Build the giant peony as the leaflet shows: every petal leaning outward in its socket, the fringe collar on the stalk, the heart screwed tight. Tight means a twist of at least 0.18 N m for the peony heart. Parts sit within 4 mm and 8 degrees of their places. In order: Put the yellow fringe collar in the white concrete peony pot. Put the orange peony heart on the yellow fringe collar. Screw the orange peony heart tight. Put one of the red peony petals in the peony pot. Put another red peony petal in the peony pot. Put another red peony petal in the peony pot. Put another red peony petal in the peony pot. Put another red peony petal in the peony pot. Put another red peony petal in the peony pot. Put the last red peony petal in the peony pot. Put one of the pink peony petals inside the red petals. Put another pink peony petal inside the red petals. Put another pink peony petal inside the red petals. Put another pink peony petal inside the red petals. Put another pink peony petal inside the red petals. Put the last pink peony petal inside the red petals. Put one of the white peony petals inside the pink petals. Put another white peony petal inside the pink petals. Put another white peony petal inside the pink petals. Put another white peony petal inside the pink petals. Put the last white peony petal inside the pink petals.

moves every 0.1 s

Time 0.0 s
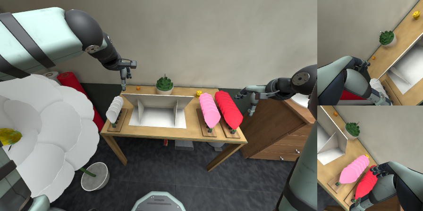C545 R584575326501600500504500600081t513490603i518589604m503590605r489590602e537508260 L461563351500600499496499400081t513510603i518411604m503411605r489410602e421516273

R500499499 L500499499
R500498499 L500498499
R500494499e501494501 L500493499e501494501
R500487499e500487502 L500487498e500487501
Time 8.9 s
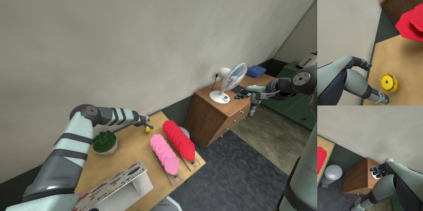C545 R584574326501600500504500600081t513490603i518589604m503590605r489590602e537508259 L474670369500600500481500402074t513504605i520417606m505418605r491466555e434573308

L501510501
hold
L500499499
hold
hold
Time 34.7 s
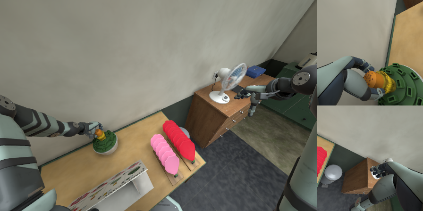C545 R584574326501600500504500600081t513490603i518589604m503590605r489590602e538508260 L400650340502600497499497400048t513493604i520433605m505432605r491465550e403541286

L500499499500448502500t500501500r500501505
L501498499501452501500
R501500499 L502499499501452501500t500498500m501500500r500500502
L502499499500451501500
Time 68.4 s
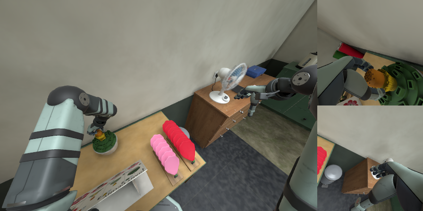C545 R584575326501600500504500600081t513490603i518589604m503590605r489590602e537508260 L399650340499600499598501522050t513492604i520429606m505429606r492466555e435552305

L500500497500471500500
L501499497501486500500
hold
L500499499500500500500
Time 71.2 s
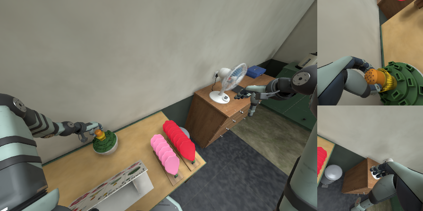C545 R584574326501600500504500600081t513490603i518589604m503590605r489590602e538508260 L399651340499600499452499412029t512481604i520439605m505439605r492466550e404545289

L503498499500549499500
L504498499500545499500
L504498498500539499500
L503498498500531500500t502479494i499509498m500509497r500499499
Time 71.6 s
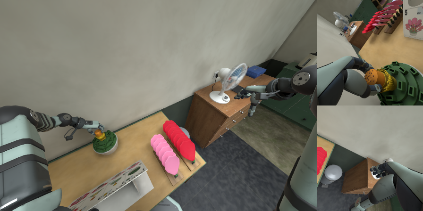C545 R584575326501600500504500600081t513490603i518589604m503590605r489590602e539508259 L399651340499600500407499462029t512481604i520439605m505440605r492465548e400559291

L503498497500524500500
L503498497500516500500
hold
hold
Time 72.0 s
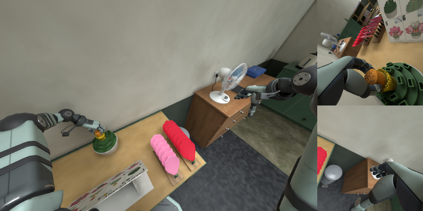C545 R584575326501600500504500600081t513490603i518589604m503590605r489590602e538508259 L399651339499600500401499487029t512481604i520439605m505440605r492464548e399566291

L503498498500496500500t502483496i499507499m500507498r500499499
L503498498499491500500t501493499i500503500m500503499r500500499
L503498498499482500500t501500500i500499500m500499500r500501500
L503498498500471500500t501501500r500501501
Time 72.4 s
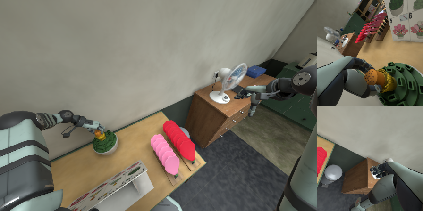C545 R584574326501600500504500600081t513490603i518589604m503590605r489590602e538508259 L399651340499600500403499474031t511483605i520439605m504439605r492464547e399562292

L503498498500457500500i500499500m500499500r500500501
L502498498499446500500t501500500i500498500m500499500
L501498498499442501500t502501500i500497500m500497500
L501498498499441501500t502505500i500493500m500494500r500501502
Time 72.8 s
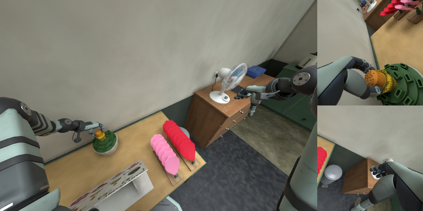C545 R584574326501600500504500600081t513490603i518589604m503590605r489590602e538508260 L400650340500600499446499416036t511485605i520437605m505437606r492465548e404547290

L501498498500442501500t503508500i500492500m500492500r500501504
L501499498500443501500t501507500r500502505
L501499498500447501500t501503500i500497500m501496500r500501505
L501498498500451501500t500501500
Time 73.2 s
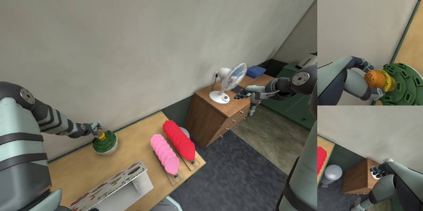C545 R584575327501600500504500600081t513490603i518589604m503590605r489590602e538508260 L399651340501600498528498404050t513492605i520429605m505430605r492466553e414538292

L502499498500452501500r500500502
L501499498500452501500
L500499498500450501500r500500501
L500499499500446501500
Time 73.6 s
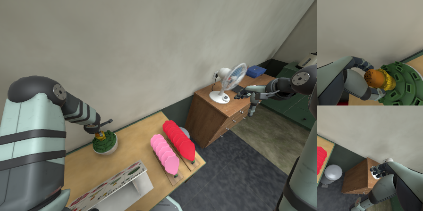C545 R584575326501600500504500600081t513490603i518589604m503590605r489590602e537508260 L399650340501600499586498449051t513493605i520429605m505429606r492467555e429540299

L500500499500443501500
L500500498500442501500
L500500498499447501500
L500500498499458501500
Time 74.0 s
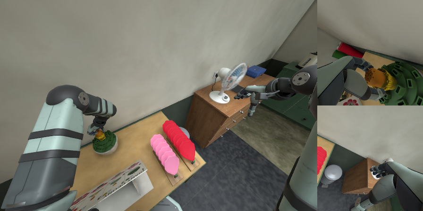C545 R584575326501600500504500600081t513490603i518589604m503590605r489590602e537508260 L400650340501600500595500531051t513493605i520429605m505429606r492466555e435551304

L501500497500471500500
L501499497500485500500
L500499498
hold
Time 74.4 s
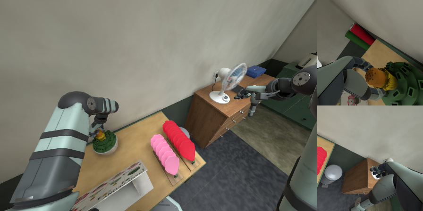C545 R584575326501600500504500600081t513490603i518589604m503590605r489590602e538508259 L400650340501600500583500556051t513493605i520429605m505429606r492466555e436557306

hold
L500499499500501500500t500497500i500503500m500503500
L500499499500503500500t500495500i500505500m500505500
L500499499500505500500m500505500
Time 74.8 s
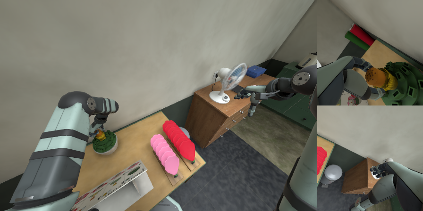C545 R584575326501600500504500600081t513490603i518589604m503590605r489590602e538508259 L400650340500600499584500554046t513491605i520432605m505431606r492466555e436557306

L501499498500506500500t500496500i500505500m500505500
L501499499500511500500t500496500i500505500m500506500
L500499499501519500500t500496500i500505500m500506500
L500499499501529500500t500496500i499500500m500506500
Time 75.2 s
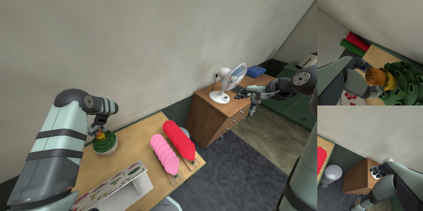C545 R584575326501600500504500600081t513490603i518589604m503590605r489590602e538508259 L400650339500600499592500538037t513486605i520436606m505438606r492466555e435553305

L501499500500540499500t500496500m500500499
L502499501500547499500t500496500i500499500m500499499
L502498501501549499500t500495500
L502498499501549499500t500495500
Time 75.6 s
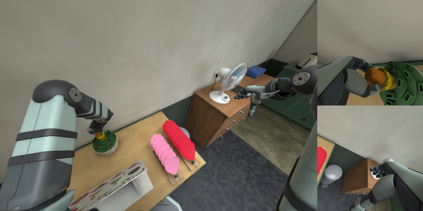C545 R584575326501600500504500600081t513490603i518589604m503590605r489590602e538508260 L400650340501600499596499472034t513481605i520434606m505435606r492466555e432543301

L501498499501549500500t500495500m500501500
L501498499501549500500t500499500
L501498499500549500500t501492498i499505500m500506499r500500499
L501498499500549500500t502484495i499509498m500510497r500500498
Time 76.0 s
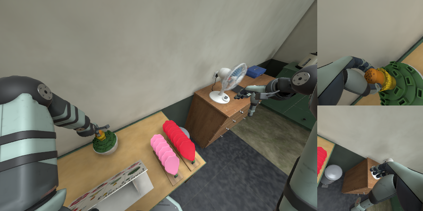C545 R584575326501600500503500600081t513490603i518589604m503590605r489590602e538508260 L399650339500600499551499414032t512479605i520434606m505434606r492466555e420537294

L501498500501545500500t502479493i499511498m500512496r500500497
L502498500501539499500t502483495i499509499m501510497
L503497500500535500500t501486496i499506499m501507498r500500498
L504497501500533500500r500500498
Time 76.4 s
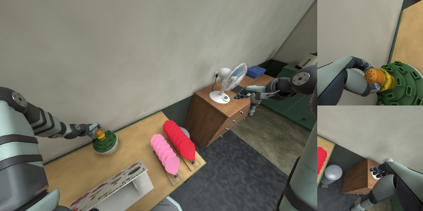C545 R584574326501600500503500600081t513490603i518589604m503590605r489590602e539508260 L399651339500600499492499400030t513478604i520435605m505436605r492466552e408540289

L504497500501533499500t501485495i499507499m500508498r500500498
L504497500501533499500t502482495r500500498
L504498500500533499500t503480494i499508499m500509498r500500498
L504497500500533499500t503478493m501509497r500499498
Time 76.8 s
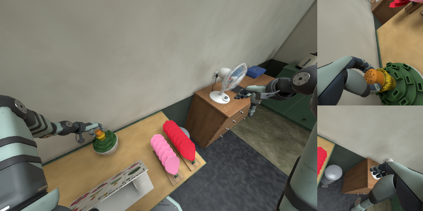C545 R585574326501600500504500600081t513490603i518589604m503590605r489590602e539508260 L399651339500600499445500416030t512479604i519436605m504436605r492466550e403547289

L504497499500530500500r500499498
L504498499500525500500
L504497499500519499500
L504497498500514499500r500499499
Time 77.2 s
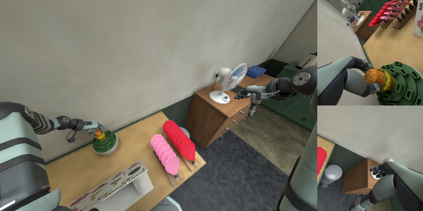C545 R585575326501600500504500600081t513490603i518589604m503590605r489590602e539508259 L399651339500600500420500441030t512479604i519437605m505436605r492465548e401554290

L504497498500509500500
hold
hold
L502498498500500500500
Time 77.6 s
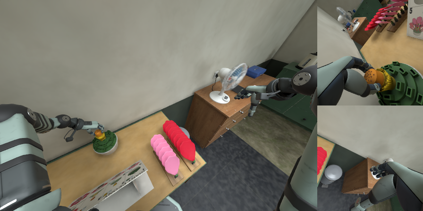C545 R585575326501600500504500600081t513490603i518589604m503590605r489590602e539508259 L399651339500600500414500450030t512479604i519436605m505436605r492464547e401555290

hold
hold
hold
L501499498500500500500
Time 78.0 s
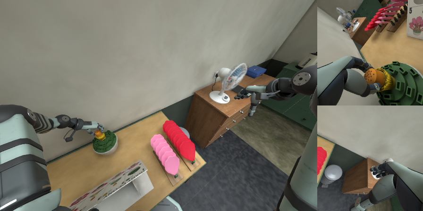C545 R584575326501600500504500600081t513490603i518589604m503590605r489590602e538508259 L398651339500600500413500450030t512478604i520436605m505436605r492464547e400556290

hold
Lt504480493i499510498m500511497r500499500
hold
Lt503482494i499509498m500510497
L503498498500497500500t501491498i500504500m500505499
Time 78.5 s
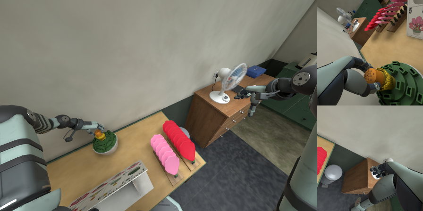C545 R584575326501600500504500600081t513490603i518589604m503590605r489590602e538508259 L398651339500600500413500450029t513477604i520435605m504435605r492464547e400556290

L505497498499494500500t499500500i500500501m501500500r500501500
L505497499499486500500t500501500i500499500m500499500
L504498499500476500500
L504498499500463500500t502499500i500498500m500499500
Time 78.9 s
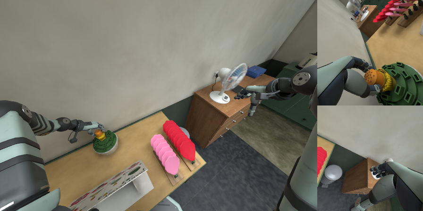C545 R584575326501600500504500600081t513490603i518589604m503590605r489590602e538508260 L399651339500600500431500428034t510481604i520435605m504434605r492465547e401551290

L503498499500451500500t502500500i500498500m500498500
L503498499500445500500t502503500i500494500m500494500r500500501
L503498499499443501500t503511500i500493500m500492500r500501504
L502499499499445501500t502512500i500495500m501494500r500502505
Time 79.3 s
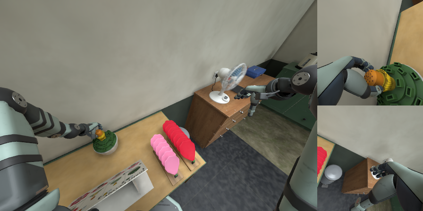C545 R584575327501600500504500600081t513490603i518589604m503590605r489590602e538508260 L400650340501600499507499400047t513487605i520428606m504428605r492465549e408540289

L502499499500450501500t501508500i500499500m501498500r500502505
L502499499501452501500t500502500i500501500m501501500r500500504
L501499500500453501500i500502500m500502500r500500503
L501499500500453501500m500502500
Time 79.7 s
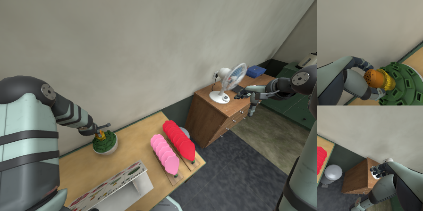C545 R584575326501600500504500600081t513490603i518589604m503590605r489590602e538508260 L400650340501600499572498430051t513492605i520429606m505428605r492466554e423538295

L501499499500449501500
L501500499500445501500r500500501
L500500499500443501500
L500500499499444501500
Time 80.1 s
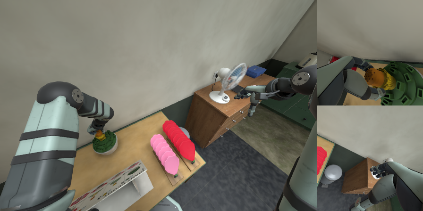C545 R584575326501600500504500600081t513490603i518589604m503590605r489590602e537508260 L400650340500600500600500507050t513492605i520429606m505429605r492466555e433546302

L501500499499452500500
L501500498500463500500
L501500497500479500500
L500499498500493500500
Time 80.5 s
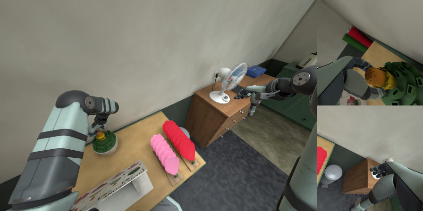C545 R584575326501600500504500600081t513490603i518589604m503590605r489590602e538508259 L400650340501600500586499551050t513492605i520429606m505429605r492466555e435556306

L500499498500499500500
L500499498
Lm500501500
L500499499500502500500t499496500i500504500m500504500
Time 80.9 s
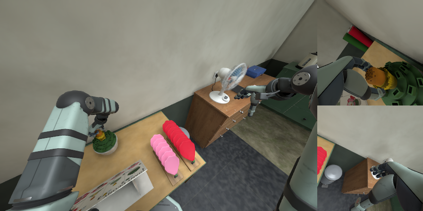C545 R584575326501600500504500600081t513490603i518589604m503590605r489590602e537508260 L400650340501600500586500551050t513492605i520429606m505429605r492466555e435556306

L500499499500504500500m500505500
L500499499500505500500t500496500i500505500m500505500
L500499499500507500500t500496500i500505500m500505500
L501499499500515500500t500496500i500500499m500505500
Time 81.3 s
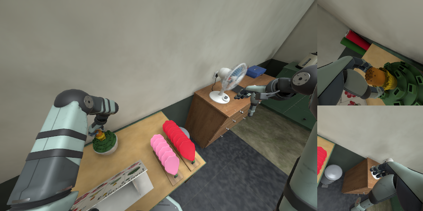C545 R584575326501600500504500600081t513490603i518589604m503590605r489590602e538508260 L400650340500600500591500542040t513487605i520433606m505435605r492466555e435554306

L501499499501524500500t500496500i500499500m500505500
L502499500501529500500t500496500m500499500
L502499500500531500500t500496500m500499500
L501499500500532500500t500495500
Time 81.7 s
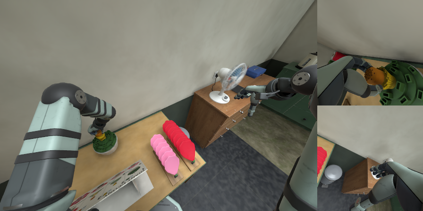C545 R584575326501600500504500600081t513490603i518589604m503590605r489590602e538508260 L400650340500600499600500499037t513483605i520431606m505434606r492466555e434547303

L501499500500533500500t500495500
L501499500501533499500t500495500
L501498499501532499500t500495500
L501498499501532500500t500498500m501501500
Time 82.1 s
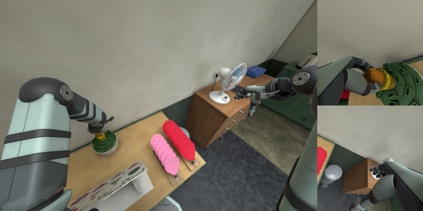C545 R584575326501600500503500600081t513490603i518589604m503590605r489590602e538508260 L400650339501600500587499451033t513478605i520432606m505433606r492466555e430541299

L501498500500533500500t500494498i500504499m500505498r500500499
L501498499500532500500t501486495i499508499m500509497r500500498
L501498499501532500500t503479492i499511498m500513496r500500497
L501498500501532500500t502485495i499506499m501510497
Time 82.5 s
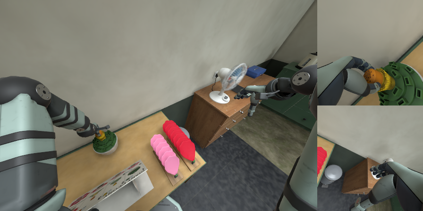C545 R584575326501600500504500600081t513490603i518589604m503590605r489590602e538508260 L400651339501600499553499415030t512477604i520435605m504434605r492466553e421538294

L501498500500532500500r500500498
L501497500500533500500t502483495i500505500m501510498r500500498
L501497501501533500500t502481494i500506500m500511498r500500498
L502498501501533500500t502479493i499507499m500511497r500500498
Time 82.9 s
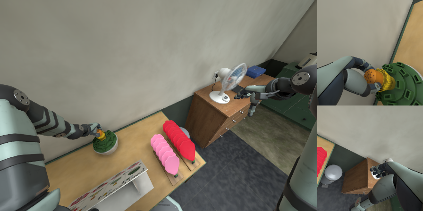C545 R584574327501600500504500600081t513490603i518589604m503590605r489590602e538508260 L400651339500600500506499400030t513478604i520436605m504435605r492466551e410539290

L503498500500533500500i499506499r500500498
L503498500500533500500r500500498
L503498501501533500500
L504498500500533499500
